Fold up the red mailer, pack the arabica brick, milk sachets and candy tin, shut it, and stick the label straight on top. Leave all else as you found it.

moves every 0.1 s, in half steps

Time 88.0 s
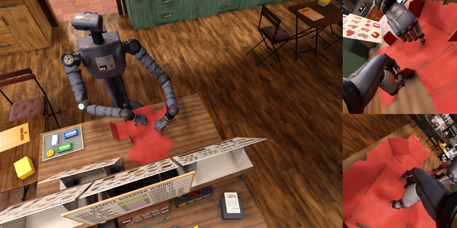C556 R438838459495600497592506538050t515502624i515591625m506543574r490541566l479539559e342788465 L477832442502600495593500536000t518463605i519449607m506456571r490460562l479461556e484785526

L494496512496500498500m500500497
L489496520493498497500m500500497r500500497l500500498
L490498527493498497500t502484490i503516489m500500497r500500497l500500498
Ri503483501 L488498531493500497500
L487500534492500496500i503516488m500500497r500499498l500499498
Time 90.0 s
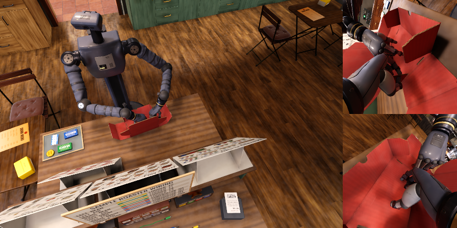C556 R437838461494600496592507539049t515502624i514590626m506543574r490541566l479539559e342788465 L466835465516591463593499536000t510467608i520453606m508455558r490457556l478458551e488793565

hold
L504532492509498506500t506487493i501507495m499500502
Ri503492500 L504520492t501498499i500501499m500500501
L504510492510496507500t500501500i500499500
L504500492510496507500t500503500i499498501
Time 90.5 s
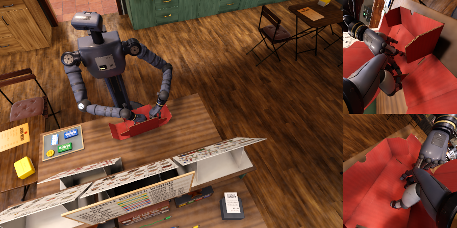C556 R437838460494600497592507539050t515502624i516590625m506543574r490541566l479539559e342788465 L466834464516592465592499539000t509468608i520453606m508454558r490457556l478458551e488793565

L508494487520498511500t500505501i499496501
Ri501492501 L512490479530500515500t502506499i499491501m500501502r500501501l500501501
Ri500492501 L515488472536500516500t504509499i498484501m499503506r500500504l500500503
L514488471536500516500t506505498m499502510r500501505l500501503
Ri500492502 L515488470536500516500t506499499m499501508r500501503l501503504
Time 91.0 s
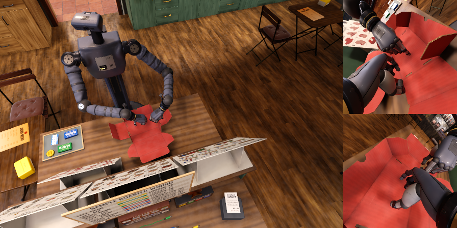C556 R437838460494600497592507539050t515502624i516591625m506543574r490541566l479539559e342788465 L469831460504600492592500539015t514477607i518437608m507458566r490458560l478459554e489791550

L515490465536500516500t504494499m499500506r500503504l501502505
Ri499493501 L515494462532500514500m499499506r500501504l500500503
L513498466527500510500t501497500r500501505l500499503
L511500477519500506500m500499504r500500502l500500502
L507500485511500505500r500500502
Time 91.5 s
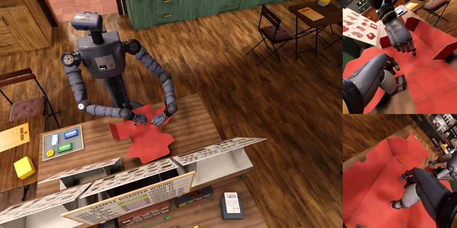C556 R437838460494600497592507539050t515502624i516590625m506543574r490541566l479539559e342788465 L471829454494599516592500539011t517471607i518435608m506457574r490460565l478461559e486786530

Ri499494501 L504502492505500504500
hold
Lt501499499l501500500
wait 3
Ri499495500 L504506495t500499500
L505506494
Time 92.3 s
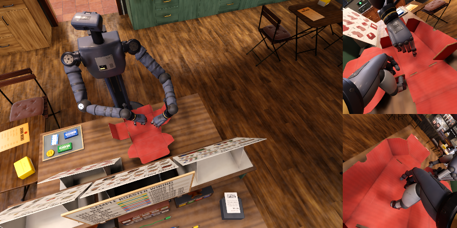C556 R437838460494600497592507539050t515502624i515590626m506543574r490541566l479539559e342788465 L471829454493598517592500539010t518471606i518435608m506456574r490460566l479461559e485785528

hold
Ri500495501 Lr501500501
hold
Lt499499500
L510508486506500501500t499500500i500505500r499500500
L522512465512498504500r499500499
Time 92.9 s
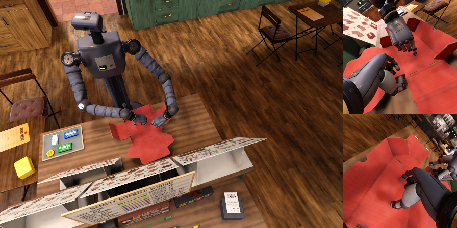C556 R437838460494600497592507539050t515502624i515591625m506543574r490541566l479539559e342788465 L472829453493598517592500539010t518471606i518435608m506456574r491460567l479461559e485784526

Ri500496501 L522512462513498505500i501505500
L514508478i500505500
L505504494i500505500
Li500505500
L500502503507500503500i501505500
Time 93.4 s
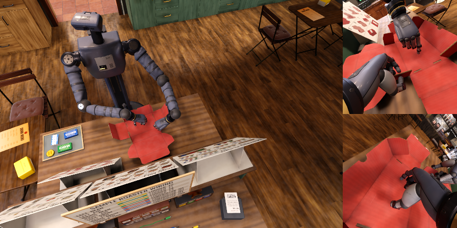C556 R437838460494600497592507539050t515502624i515591626m506543574r490541566l479539559e342788465 L475830449490597524592500540006t517471606i518444608m506456574r490460566l479461559e482781518

Ri499496500 L494500509519500509500i501505500
Ri499496500 L489498513523500511500t501495498i501504497m500500499r500500499
L488500518520500508500t500497500i500502499m499500500r500501500
L489504523511500505500t500495500i500501500r500501500
L488508525501500502500t501496498i501504499m500500499r500500501
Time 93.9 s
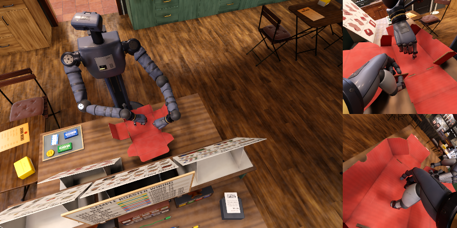C556 R437838460494600497592506540050t515502624i515591625m506543574r490541566l479539559e342788465 L471828453484592537592500540001t516468607i519449607m506457574r490460564l479461559e481780516

L489514530489500495500t502489494i502510494m500500497r500499498l500500498
L489520530477500489500t503483489i503514489r500499498
L489524533468498486500i502511492m500500497r500499498l501500497
L490526531464498487500m500500497r500499498
L491530529464498487500m500500497r500499498l501499498
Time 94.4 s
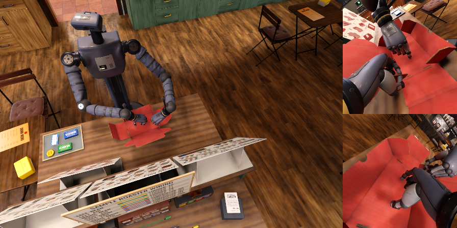C556 R437838460494600497592507540050t515502624i515591625m506543574r490541566l479539559e342788465 L468830460495599513592499539000t516466607i520453605m506456570r490457559l479461556e487789536

L490532524464498487500m500500497r500500498l500500498
Ri500495501 L491534521465498485500m500500497l500500498
L492538520465500485500
L494540516466500487500m500500497r500501499l500499498
L496540512470498489500
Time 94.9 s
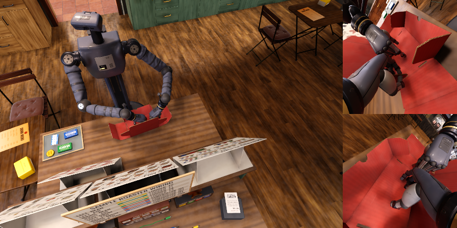C556 R436838460494600497592507539050t515502624i514592625m506543574r490541566l479539559e342788465 L466835464510597479592499539000t516466607i520453605m506454567r490456556l479460553e488793558

L497538507478498493500
L502532503486500498500m500500497r500501500l500499498
L504526499493500500500
hold
L507520495
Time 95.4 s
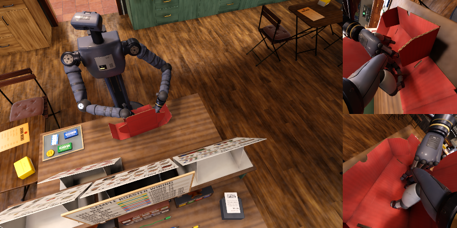C556 R436838460494600497592507539050t515502624i514592625m506543574r490541566l479539559e342788465 L465837466516592465592499539000t516467607i520453605m506453566r490456556l478459551e487794566

Ri501494501
hold
Ri501494502 L507520495
L507522495502500503500
R494522492 L507524495500500503500
R494504492i501494501 L507526495
R494472495499500508500 L507524495501498504500
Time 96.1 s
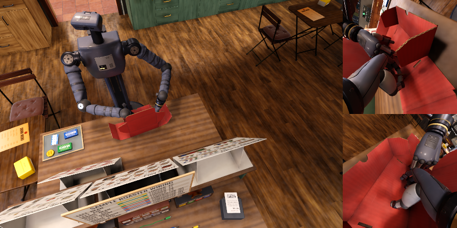C556 R436838460493600497592508539051t515502624i514593626m506543574r490541566l479539559e342788464 L464838466517592464592498539000t516467607i520453605m506453565r490456555l478459551e487794567

R492436499502500499500i502493500e481476477 L507522495
R488410504503500493500i500501499
R477410506501500492500i499505499
R466424504497498495500
R451442500492498503500i500503499
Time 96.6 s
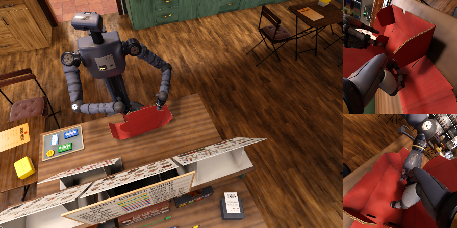C556 R431817461497600496592504539049t515502624i515590626m506543574r490541566l479539559e334782459 L465838465517591463592499540000t517466607i520452605m506453564r490457554l478459551e486794568

R434458500487498509500
R420470501482496513500
R411480499477496516500i500501500
R407482497476496517500
R413484498477496516500
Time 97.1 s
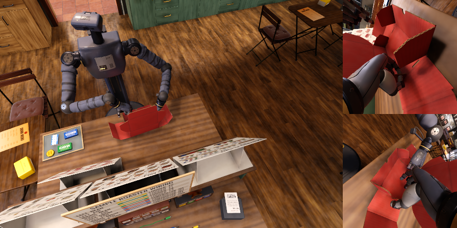C556 R411809461489597480590519540050t515502624i515591625m506543574r490541566l479539559e318777454 L465838465517591463592499540000t517466607i520452605m506453564r490457554l478459551e486794568

R421486499479498515500
R440490498484498512500
R462494498490498510500
R480498497495500506500
R493500497
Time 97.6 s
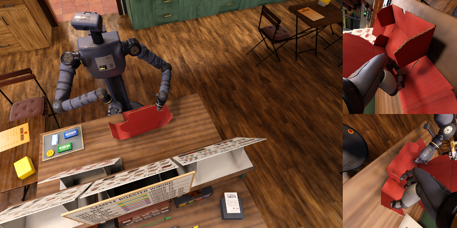C556 R394805460480591464587534537050t515502624i515591625m506543574r490541566l479539559e309773453 L465838465517591463592499540000t517466607i520452605m506453564r490457554l478459551e486794568

hold
hold
hold
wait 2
R504504495
hold
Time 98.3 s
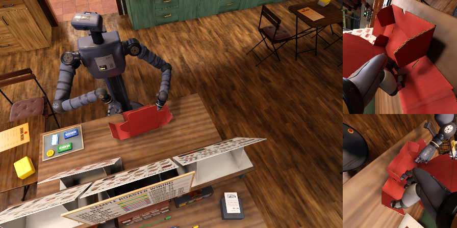C556 R394806460479591465587534537050t515502624i515591625m506543574r490541566l479539559e309773453 L465838465517591463592499540000t517466607i520452605m506453564r490457554l478459551e486794568

hold
hold
Rt505502501i500503500m500500501
Rt532520500i502515497m499499515r500499505l500500501
Rt553546487i506534487m498529545r498509534l500499513
Rt551569468i509544475m497581544r494551554l493522540
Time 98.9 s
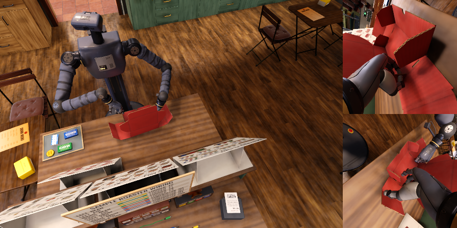C556 R394806460479591465587534537039t557530621i519615619m505553607r490541587l479538567e309773453 L465838465517591463592499540000t517466607i520452605m506453564r490457554l478459551e486794568

Rt519578454i509532479m499602515r493594532l481564538
Rt489562459i506517487m500579487r494590502l479578515
Rt480535477i503508492r498558478l486560489
Rt487513492i501501498r500517488l496524486
Rt497501500i499484510m500492505l500506495
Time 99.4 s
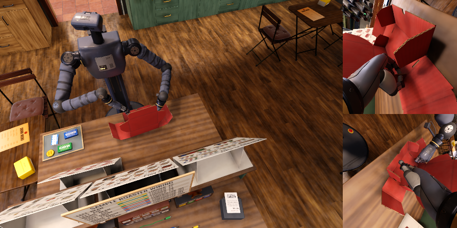C556 R394806460479591465587534537026t558603574i526639602m504648607r483641602l459617590e309773453 L465838465517591463592499540000t517466607i520452605m506453564r490457554l478459551e486794568

Rt503497503i498460512m500468513r502481511l502493505
Rt501496504i497449505m501449508r503457512l506474510
Rt503495504i498458494m501450498r503449503l508460504
Rt503497502i499479493r502458493l507462495
Rt505496501i500493497m500488496l504477492
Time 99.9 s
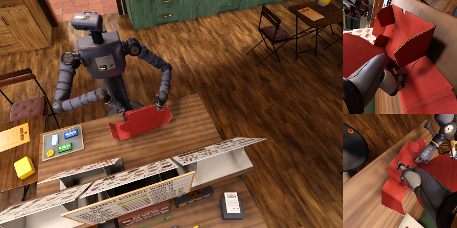C556 R394806460479591465587534537000t562598579i523582606m505588613r486583607l468574594e309773453 L465838465517591463592499540000t517466607i520452605m506453564r490457554l478459551e486794568

Ri500497498m500495497l501491496
Rl500497499
R500510497r500499500
R498528497500498500500l500499499
R495542496
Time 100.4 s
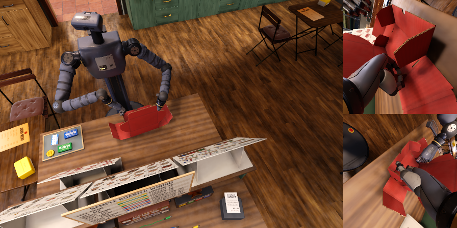C556 R393809460480591464586534537000t564595579i523580605m505584611r486578606l468569591e308774454 L465838465517591463592499540000t517466607i520452605m506453564r490457554l478459551e486794568

R495544496500498500500
R495542496
R495536493500498500500
R497530495
R500528497m500501501
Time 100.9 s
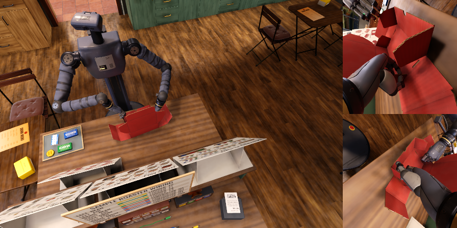C556 R392818459481591464586533538000t564595579i523580605m505583610r486578606l468569591e305777456 L465838465518591463592498539000t517467608i520453606m506453565r490456555l478459551e486794568

R507520490 L504518502503500505500
R512514475
R516514464m500504503
R518516460m501505503
R518518460m501505503
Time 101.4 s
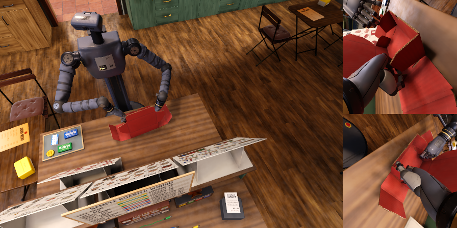C556 R395820452481592464586533538000t564595579i523580605m504583611r486578606l468569591e306778456 L465838465518591463592498539000t517467608i520453606m506453565r490456555l478459551e487794567

R518520460
R517522461
R517526461i500501501
R514528468501502504500m500499499
R511526480507506507500m500498499
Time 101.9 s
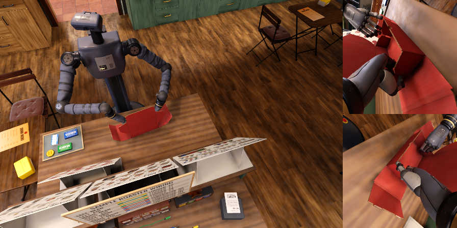C556 R399825444480592466586533538000t564595579i523578604m505586612r486578606l468569591e311778455 L465838465518591463592498539000t516467608i520453606m506453565r490456555l478459551e487794567

R506524488510508507500i501502501m500498499
R504528485511510509500
R502530489513512511500
R499526496514512512500i501503502
R496526498511508512500
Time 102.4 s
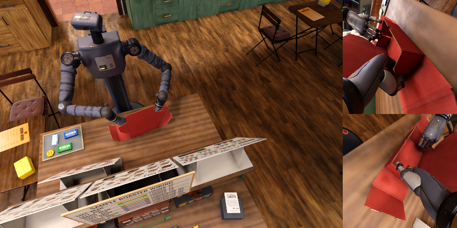C556 R400827442475595480589531534000t564595579i523580605m505584611r487578604l468569591e315778455 L465838465518591463592498539000t516467608i520453606m506453565r490456555l478459551e487794567

hold
Ri501502501r500501502
hold
Ri502501501r500502503
L504514499t502491496i501506496
L503510498t500499500i500501500m500500499r500500501
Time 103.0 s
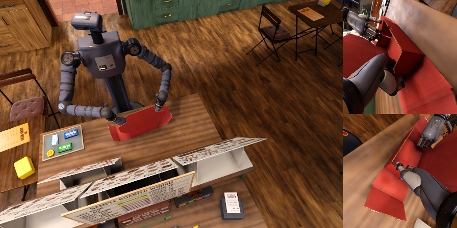C556 R400827442476595480589530534000t564595579i523581605m505584611r487577605l468569591e315779455 L465838465518591463592498539000t516467608i520453606m506453565r490456555l478459551e487794567

Rr499502503 L504508495t500502500i500499501m500500499
Ri501501501 Lt500503500i499497501m500500499
L505492494505498507500t500504500i499496501m500501500
L507462493510498507500t501507500i499488501m500501503r500502503l500501501
Ri501501501 L509438491511498509500t500508498i498485500r500501504l501502505
